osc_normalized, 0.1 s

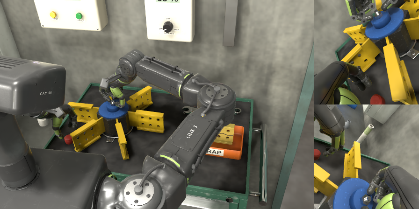R 530 2 1066, 1 0 -100, 51 86 0, 12, tips 17 28 106, 17 66 108, 6 43 74, -10 40 66, -21 39 60. L 433 148 1017, 1 0 -100, -97 23 -1, 43, tips 15 -18 125, 24 -76 125, 6 -76 125, -10 -40 66, -21 -39 59. Base. Camera -324 -349 1762, 77 18 -62, 18 -98 -6

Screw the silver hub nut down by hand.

[0.000, 0.000, 0.000, 0.000, 0.000, 0.000, 0.75, 0.000, 0.000, 0.000, 0.000, 0.000, 0.000, 0.000, 0.000, 0.000, 0.000, 0.000, 0.000, 0.000, 0.000, 0.000, 0.000, 0.000, 0.000, 0.000, 0.000, 0.000, 0.11, 0.000, 0.000, 0.000, 0.000, 0.000, 0.000, 0.000, 0.000, 0.000, 0.000, 0.000, 0.000, 0.000, 0.000, 0.000, 0.000, 0.000, 0.000]
